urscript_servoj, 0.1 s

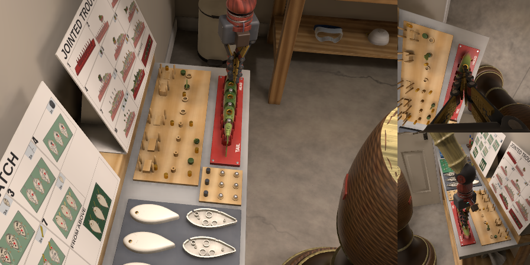R joints 25 23 34 90 0 33 -145, 536 -235 92, 0 0 -100, -87 -49 0, 0. Torso joints 332. Base. Camera 397 632 852, 17 -63 -76, -96 -28 2
servoj([0.4381, 0.3981, 0.6003, 1.5702, 0.0049, 0.5737, -2.5258])
rq_move(255)
set_torso([0.332])
set_base([0.000, 0.000, 0.0000])

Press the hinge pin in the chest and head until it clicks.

servoj([0.4351, 0.4076, 0.6057, 1.5675, -0.0012, 0.5631, -2.5132])
set_base([0.000, 0.000, 0.0002])
